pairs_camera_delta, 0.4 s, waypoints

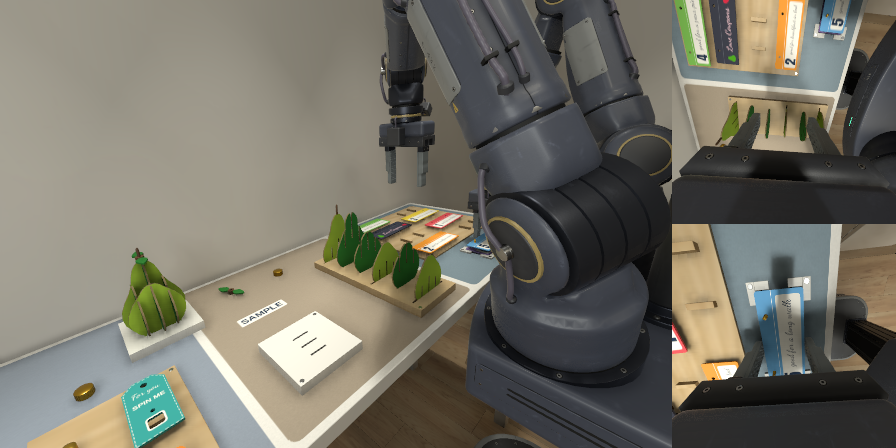R 410 33 803, 8 94 33, 67 19 -72, 58. L 156 -100 673, 8 94 32, 67 19 -72, 67. Base. Camera 343, -8 -94 -32

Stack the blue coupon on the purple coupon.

R: position x=+0 y=+4 z=+2 rotation rx=-0.1 ry=+0.0 rz=+0.0 grip=-10 | L: position x=+0 y=+0 z=+1 rotation rx=-0.1 ry=+0.0 rz=+0.0 | base forward=+0 left=+0 turn_left=+0.0
